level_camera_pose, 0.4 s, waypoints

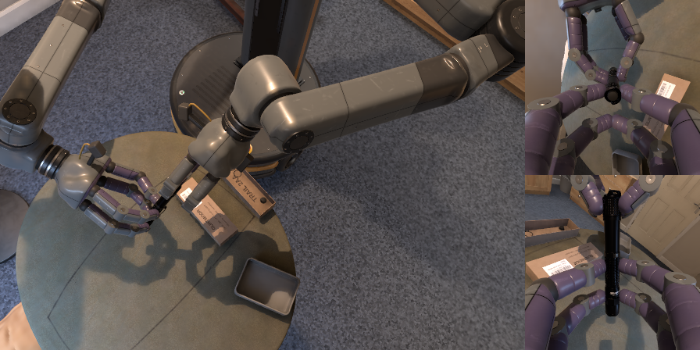R -143 793 243, 85 37 -36, -15 -48 -86, 11, tips 22 -15 175, 22 16 175, -22 16 175, -22 -18 175. L -74 724 262, -50 79 -34, 37 56 74, 14, tips 22 16 175, 22 -17 175, -22 -6 175, -22 6 175. Camera 894, 9 92 39, 100 -10 0
R464698311585537464485452414011t500500500i500500500m500500500r500500500 L482681315450579466537556574014t500500500i500500500m500500500r500500500

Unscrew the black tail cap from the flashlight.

R464698311585537464484452414000t500524488i500464480m500463479r500535482 L482681316450579466523550583000t500475488i500537480m500536477r500467479
